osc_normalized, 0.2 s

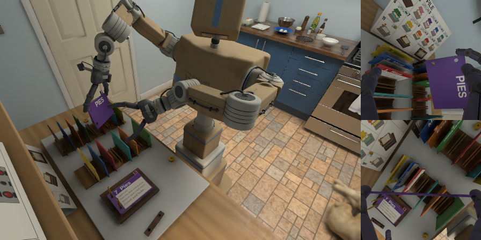R 514 -199 305, 34 -8 -94, -78 -58 -23, 126, tips 0 -84 140, 0 83 140. L 506 -46 282, 78 -50 -38, 1 -59 80, 126, tips 0 72 146, 0 -71 147. Base. Camera 743 479 786, -55 -50 -67, -70 72 4

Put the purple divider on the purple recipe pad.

[-0.024, 0.153, 0.036, 0.097, 0.059, -0.202, -1.00, 0.000, 0.000, 0.000, 0.000, 0.000, 0.000, -0.120, -0.266, 0.001, -0.160, -0.053, 0.033, -1.00, 0.000, 0.000, 0.000, 0.000, 0.000, 0.000, 0.000, 0.000, 0.000]
